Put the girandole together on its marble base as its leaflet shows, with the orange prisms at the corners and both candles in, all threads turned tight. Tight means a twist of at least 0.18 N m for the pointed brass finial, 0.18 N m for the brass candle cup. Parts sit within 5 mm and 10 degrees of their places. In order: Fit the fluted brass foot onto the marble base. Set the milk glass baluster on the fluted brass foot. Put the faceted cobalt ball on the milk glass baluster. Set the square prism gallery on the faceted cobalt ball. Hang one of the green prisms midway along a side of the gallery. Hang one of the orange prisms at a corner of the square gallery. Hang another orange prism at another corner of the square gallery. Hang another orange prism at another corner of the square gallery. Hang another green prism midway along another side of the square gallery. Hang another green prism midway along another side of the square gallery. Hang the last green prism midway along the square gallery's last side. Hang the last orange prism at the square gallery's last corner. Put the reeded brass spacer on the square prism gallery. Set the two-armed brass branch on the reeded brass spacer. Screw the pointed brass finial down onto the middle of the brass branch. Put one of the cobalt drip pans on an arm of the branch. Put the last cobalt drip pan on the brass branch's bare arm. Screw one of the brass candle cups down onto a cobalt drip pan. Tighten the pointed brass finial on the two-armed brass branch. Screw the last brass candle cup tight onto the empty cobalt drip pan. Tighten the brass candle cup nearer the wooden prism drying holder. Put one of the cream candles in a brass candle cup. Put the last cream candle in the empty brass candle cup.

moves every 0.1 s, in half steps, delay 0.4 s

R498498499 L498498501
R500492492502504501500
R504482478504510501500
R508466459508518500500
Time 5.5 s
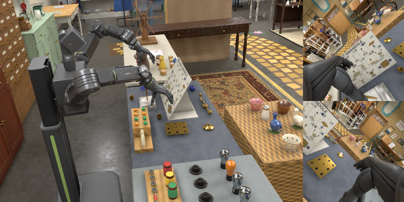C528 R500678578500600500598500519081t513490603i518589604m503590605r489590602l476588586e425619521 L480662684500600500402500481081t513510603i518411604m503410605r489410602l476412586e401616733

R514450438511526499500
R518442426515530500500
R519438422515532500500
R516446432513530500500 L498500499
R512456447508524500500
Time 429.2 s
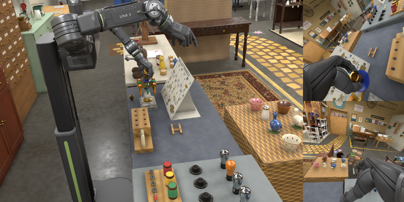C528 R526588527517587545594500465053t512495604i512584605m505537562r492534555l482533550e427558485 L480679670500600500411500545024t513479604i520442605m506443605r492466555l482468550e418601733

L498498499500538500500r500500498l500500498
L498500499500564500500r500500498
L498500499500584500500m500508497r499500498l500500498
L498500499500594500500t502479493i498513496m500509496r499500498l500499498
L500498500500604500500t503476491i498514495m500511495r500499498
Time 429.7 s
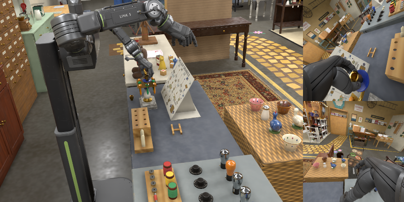C528 R526588527517587545594500465053t512495604i512584605m505537562r492534555l482533550e427558485 L480679670500600500413500549022t512478604i520443605m505444605r492466551l483467546e418601733

L501498498498614499500t503474490i497516495m500512495
L499498498496626499500t503472489r500499499l500499499
L499498498496638501500i497517494
L499498496496646501500r499499499e596516458
L497498495496650501500
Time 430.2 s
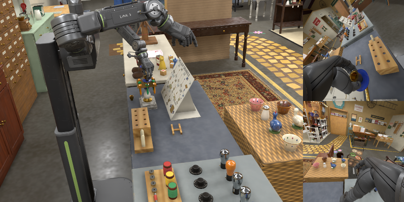C528 R526588527517587545594500465053t512495604i512584605m505537562r492534555l482533550e427558485 L480679670499600502455498589021t512477604i521443605m504444604r492466548l482467544e423597733

L497498495498652501500e613504436
L495498494499652502500e621482423
L495498496501652502500e624454412
L494498498504652501500e621438400
L496498499504652501500e605434400
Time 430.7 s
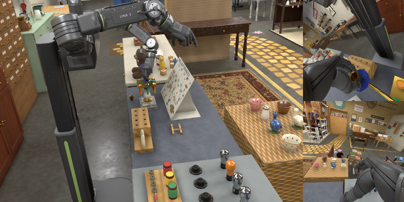C528 R526588527517588545594500465053t512495604i512584605m505537562r492534555l482533550e427558485 L480679669501600500546499589021t512477604i519443605m504445604r491465547l482466543e438600727

L496498501504654501500e591440396
L496498501504654501500e576438397
L495498503504654501500t500471488r500499499l500499500e562442404
L497498503504646501500
L497498503504630501500e530464440
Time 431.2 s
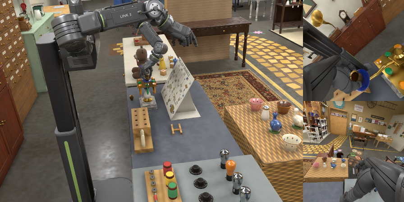C528 R526588528517588545594500465053t512495604i512584605m505537562r492534555l482533550e427558485 L480679669501600499599499516021t514478604i519443605m504446604r491465547l482466543e461592711

L497498503502602501500
L498498501502564501500
hold
hold
hold
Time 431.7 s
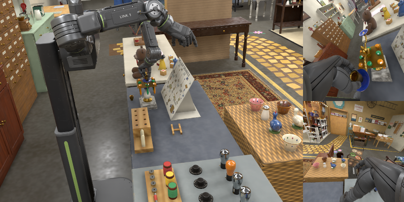C528 R526588527517587545594500465053t512495604i512584605m505537562r492534555l482533550e427558485 L480679669500600499560499420021t513477604i519443605m504445604r491464547l482465543e472582695

Lt500472488i499516495
hold
Lt500484495i499509498m501506498
L498498501500496500500t502499500i499501500m500501500
L496498501500490500500t502501500i499499500m499500500
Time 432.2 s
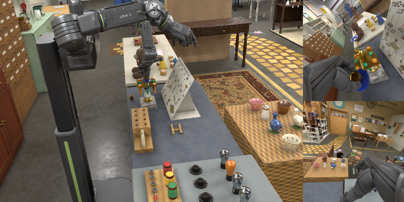C528 R526588527517587545594500465053t512495604i512584605m505537562r492534555l482533550e427558485 L480679669500600500543500410021t512477604i519443605m504445604r491464547l482465543e474580692

L498498501500482500500t502502500i499499500m499500500
L498500501500458500500t501502500i499498500m500499500
L499500502500420500500t501502500i499498500m500498500e488514526
L499500502501382498500t500506500i499494500m501495500r500500501l500500501
L499500502501360498500t500505500i500496500r500502505l501502504e471526554
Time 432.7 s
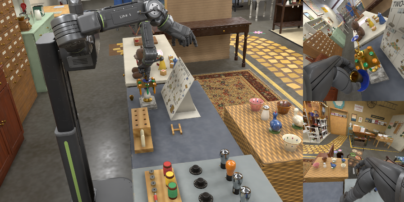C528 R526588527517587545594500465053t512495604i512584605m505537562r492534555l482533550e427558485 L480679669500600500546500411024t512479604i520441605m504443605r491464547l482465543e473580692

L499498502498350499500t500503500i501499500r500501504l500501503e462526566
L499500502498346499500r500502506l501502505
L499500502498346499500m500499500
L499500502498346499500r500501504l501501503e418544594
L499498502498344499500e399550601
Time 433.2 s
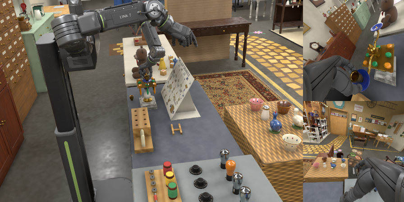C528 R526588527517587546594500465053t512495604i512584605m505537562r492534555l482533550e427558485 L480679669500600501590500457035t512484604i519436606m505438605r491465550l482466545e471584698

L499498504498344499500l500500501e382550601
L498498506498344499500
L500498508498344499500
L498498506498346499500
L499498504498350499500e388506552
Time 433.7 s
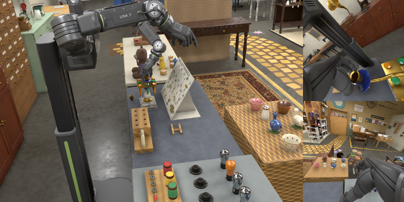C528 R526588527517587546594500465053t512495604i512584605m505537562r492534555l482533550e427558484 L480680668501600501582499558035t512485604i520437606m505437605r491466555l482467549e458590714

L498498501497358497500
L496496499497370497500e414514529
L495494494495384496500e423526521
L496492493495392496500
L497494497495396494500
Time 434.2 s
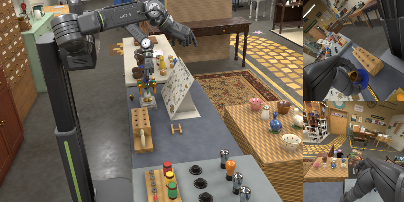C528 R526588527517587545594500465053t512495604i512584605m505537562r492534555l482533550e427558485 L480680670499600503490497599035t512485604i520437606m505437605r491466555l482467550e435594729

L501492498498406493500
L504492499498434493500
hold
hold
hold
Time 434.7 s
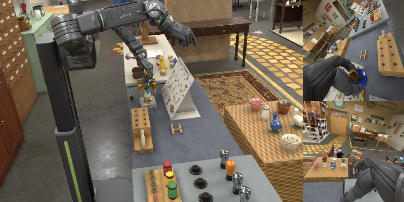C528 R526588527517587545594500465053t512495604i512584605m505537562r492534555l482533550e427558485 L479680670497600501423497564035t512485604i520437606m505437605r491466555l482467550e421599733

hold
hold
Lt500496500i500505500m500504500
L496500499t500491500i500510500m500509500
Lt500498500i500502500m500501500
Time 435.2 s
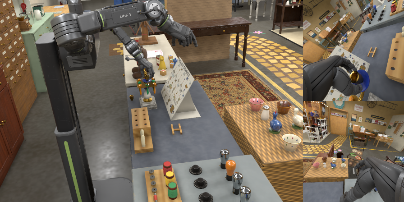C528 R526588527517587545594500465053t512495604i512584605m505537562r492534555l482533550e427558485 L480679670499600500411499545035t512485604i520437606m505437605r491466555l482467550e419601733

Lt501489498i499505498m500505498r500500499l500500499
Lt502479493i498510496m500508496r500500497l500500498
Lt503470488i498515495m500513494l501500498
L498498499t503472489m500511496l501499498
Lt503477492i498513496m500509497r500500498l501499498
L499498498501506498500t502481494i498511497m500508498r500500498
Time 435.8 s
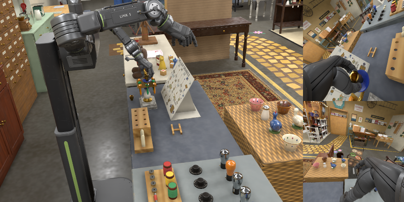C528 R526588527517587545594500465053t512495604i512584605m505537562r492534555l482533550e427558485 L480679669500600500411500545025t512480604i520442605m505442605r491466555l482467550e419601733

L498498499500526500500r500500498l500500498
L498498499500550500500t503480493r500500498l500500498
L498498499500572500500t503478493i499512497m500509497r500500498
L498498499500588500500t503480494i499512497m500508497r500499498l500500498
L500498500498596499500t503477492i499513496m500510496r500499498l500499498
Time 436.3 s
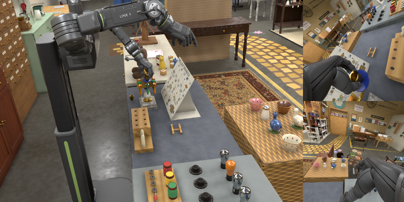C528 R526588527517587545594500465053t512495604i512584605m505537562r492534555l482533550e427558485 L480679669500600500411500546022t512478604i520443605m505444604r492466552l482466546e419601733

L501498498498606499500t503475490i498515495m500512495
L499498498498614499500t503473489i498516495m500513495r500499499
L499498496496626499500r500499499l500499500e574510474
L499498496496638501500
L497498495496646501500t504473489r500499499
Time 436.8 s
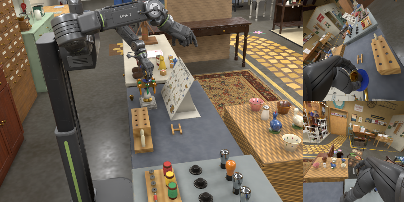C528 R526588527517587545594500465053t512495604i512584605m505537562r492534555l482533550e427558485 L480680670499600502447498585021t512477604i521443605m505443604r492466548l482466543e422598733

L497498495498650501500e609508443
L495498496498652501500
L495498496499652502500e617480422
L495498496501652502500e621454409
L495498496502652501500e618434399
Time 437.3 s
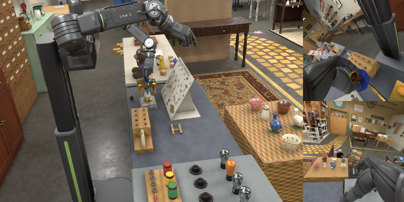C528 R526588527517587545594500465053t512495604i512584605m505537562r492534555l482533550e427558485 L480680669501600501533499594021t512477604i521443605m506444604r492464547l482465543e436599728

L494498500504654501500e602438397
Re504498501 L496498501504654501500e587438397
L495498503504654501500e571448402
L496498501504652501500e561442401
L497498503504640501500e543444417
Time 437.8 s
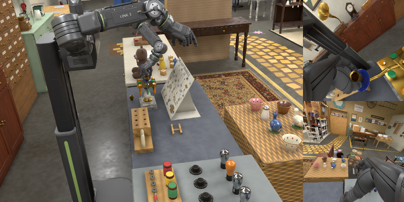C528 R526588528517588545594500465053t512495604i512584605m505537562r492534555l482533550e427558485 L480680668501600499595499530021t514478604i521444605m506445604r492464547l482465543e458594714

L497498503502624501500
L498498501502590501500
L498498501502554501500
hold
hold
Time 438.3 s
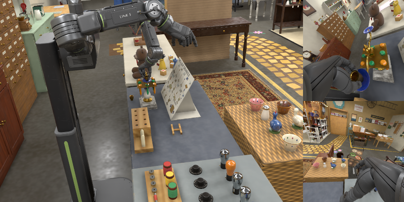C528 R526588527517587545594500465053t512495604i512584605m505537562r492534555l482533550e427558484 L480680669500600499569499428021t514478604i521443605m506445604r492464547l482465543e472583696

Lt500477491i497512496m499509496
Lt500481493i497510497m499507497
Lt500482494i498509497m499506497
L498498501501498498500t500492498i500505499m500503499
L498498501501494498500t501500500i501501500m501501500
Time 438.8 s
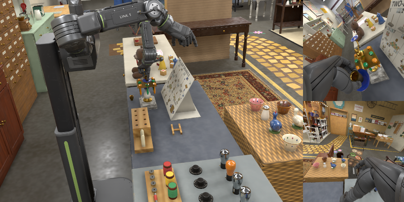C528 R526588527517587545594500465053t512495604i512584605m505537562r492534555l482533550e427558485 L480680669500600500544500410021t514477604i521443605m506445604r492464547l482465543e474579691

L498498501500488500500t501501500i501500500m501500500
L498500501500480500500t500502500i500499500m501499500
L498500501498448499500t500502500i500498500m500498500e496512513
L500500500498408499500t500503500i500496500m500497500
L500500500498374499500t500505500i499495500m500495500r500501504l501502502
L499500502500356500500i499497500r500501503l500501502e470530558
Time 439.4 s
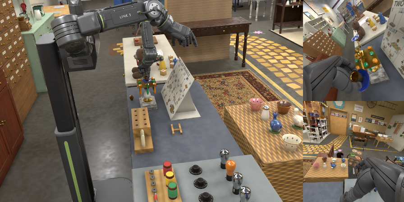C528 R526588527517587545594500465053t512495604i512584605m505537562r492534555l482533550e427558485 L480679669500600500547500412025t514479604i521441605m506443605r492464547l482465543e474580691

L499498504500348500500t499502500i499499500r500502506l500502505
L499498502500346500500r500500503l500501503
L499498502498344499500r500500503e430538594
L499500502498344499500r500500502l500500501e407552604
L499498504498344499500r500501503l500500501e387560608
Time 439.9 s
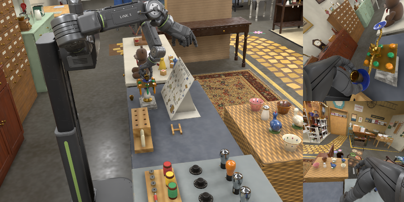C528 R526588527517587546594500465053t512495604i512584605m505537562r492534555l482533550e427558484 L480680668500600500593500463035t513484604i520436606m506437605r492465550l482466545e471583698

L498498506498344499500r500500502l500500501
L500498508498344499500r500500501l501500502
L498498506498344499500
L499498504498350499500e387510558
L498498501499356498500
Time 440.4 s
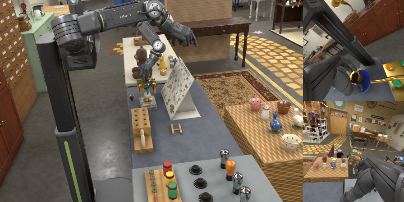C528 R526588527517587546594500465053t512495604i512584605m505537562r492534555l482533550e427558484 L480680668500600501578499563035t513484604i520436606m506437605r492466555l482467548e456591716

L498496501497364497500e411504534
L497494497495376496500e419514526
L496494493495388496500e425530520
L496494493495396496500
L497494497497398495500
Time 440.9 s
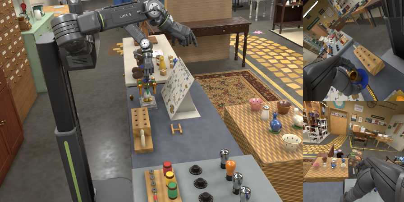C528 R526588527517587545594500465053t512495604i512584605m505537562r492534555l482533550e427558484 L480680670499600503495497600035t513484604i520436606m506437605r492466555l482467550e434595730

L501492498498412493500
L502492499498440493500
L504494499498468493500
L502496499
hold
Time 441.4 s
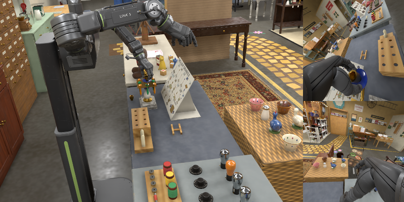C528 R526588527517587545594500465053t512495604i512584605m505537562r492534555l482533550e427558485 L479680670497600501421497562035t513484604i520436606m506437605r492466555l482467550e420599733

hold
hold
hold
hold
hold
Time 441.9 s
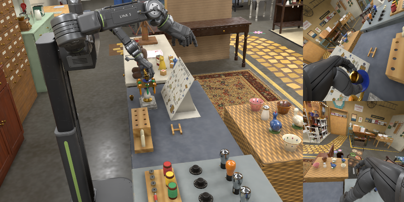C528 R526588527517587545594500465053t512495604i512584605m505537562r492534555l482533550e427558485 L480679669500600500411500545035t513484604i520437606m506437605r492466555l482467550e419602733

L496500499
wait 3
Lt500498500i500503500m500502500
Lt500493500i500508500m500507500
Li500507500m500506500
Lt501492499i499504499m499503499r500500499
Lt502483495i499507497m499507497r500500498l500500498
Lt503473490i498513496m499512495
Lt503472489i498514496m500513495r500500497
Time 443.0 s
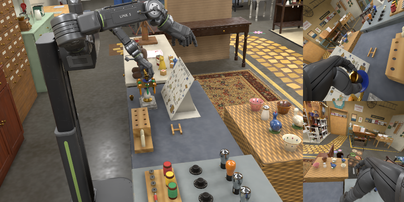C528 R526588527517587545594500465053t512495604i512584605m505537562r492534555l482533550e427558485 L480680669500600500411500545030t513482604i520440606m506439605r492466555l482467550e419602733

Lt502472489i498514496m500513495l501500498
L500498500500502500500i498515495r500500498
L500498500500520500500r500500498l500500498
L498498499500542500500r500500498l500500498
L498500501500568500500
L498500501500586500500r500500498l500500498
L499498502500596500500
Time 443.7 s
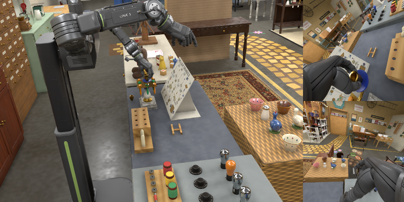C528 R526588527517587545594500465053t512495604i512584605m505537562r492534555l482533550e427558485 L480680669500600500411500545021t513478604i520444605m505444604r492466552l483467547e419602733

L502498501501606498500
L502498501498612499500r499499499l500499499
L501498498496624499500
L501498498496636501500
L499498496496646501500e597520456
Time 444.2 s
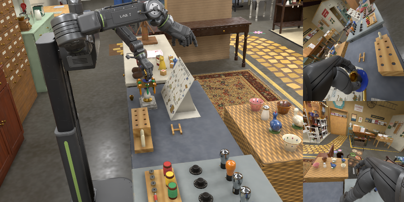C528 R526588527517587545594500465053t512495604i512584605m505537562r492534555l482533550e427558484 L480680669499600501434499575021t512477604i520444605m505443604r492466549l482467544e422598733

L499498496496650501500r500499499l500499499e608514445
L499498496498652501500e613502436
L497498495499652502500e621480423
L497498495501652502500e625456410
L497498495504652501500e619438402
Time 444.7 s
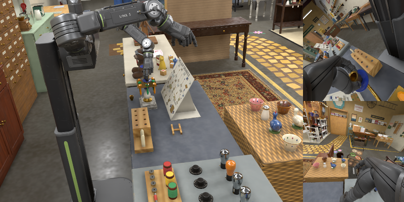C528 R526588527517587545594500465053t512495604i512584605m505537562r492534555l482533550e427558485 L480680669501600501519498598021t513477604i520444605m505443604r491465548l482466543e435600729

L497498497504654501500t500471488i498514496m499511496r500499500e605438398
Re500498500 L494498498504654501500e589440397
L494498498504654501500e576440397
L494498498504652501500e562444404
L496498501504644501500t498471488i498515495
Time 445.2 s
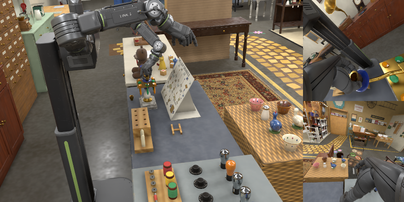C528 R526588528517588545594500465053t512495604i512584605m505537562r492534555l482533550e427558485 L480680669501600499594499534021t515478604i520444605m506445604r491465547l482465542e457595715

L496498501504628501500e530464440
L496498501502598501500
L496498501502562501500
Lt498472488
hold
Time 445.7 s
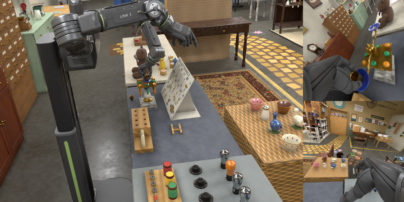C528 R526588527517587545594500465053t512495604i512584605m505537562r492534555l482533550e427558484 L480680669500600499578499437021t515477604i520443605m505444604r492464547l482465542e471584697

hold
hold
L494498498501496498500t500479492i498511496m500510496
L494498500501492498500t500493498i499504499m500504499
L494498500501486498500t500501500i500499500m500499500
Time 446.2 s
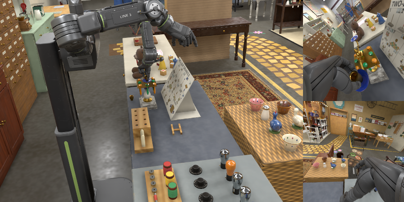C528 R526588527517587545594500465053t512495604i512584605m505537562r492534555l482533550e427558485 L480680669500600500544500410021t512477604i520443605m505444605r492464547l482465542e474581692

L494498498500472500500t500501500i500499500
L496500499500436500500t500501500i500498500m500498500e492516521
L498500499500396500500t500501500i500498500m500498500
L499500502499368498500t500505500i500495500m500495500r500501501l500500501e475526549
L499500502498354499500r500500503l501502502
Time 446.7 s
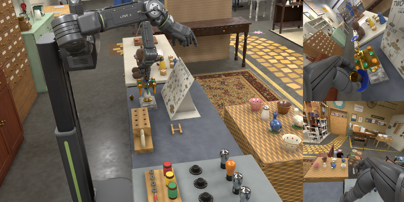C528 R526588527517587545594500465053t512495604i512584605m505537562r492534555l482533550e427558485 L480680669500600500545500411023t512478604i520443605m505443605r492464547l482465542e473581692

L499500502500348500500i500498500r500502505l500501503e457520567
L499500502500346500500r500501503l501502504
L499500502500344500500r500502503l500501505e430530590
L499500502498344499500r500501503e403552603
L499498504498344499500m501500500
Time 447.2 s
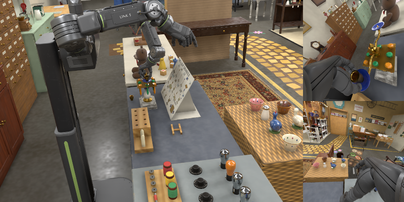C528 R526588527517587546594500465053t512495604i512584605m505537562r492534555l482533550e427558485 L480680668500600500591500459033t512483604i520437605m505438605r492464548l482466543e470585699

L498498506498344499500e378544595
L500498508498344499500r500500502l500500501
L498498506498344499500
L498498506498350499500e387508556
L497498503498356499500e397506545
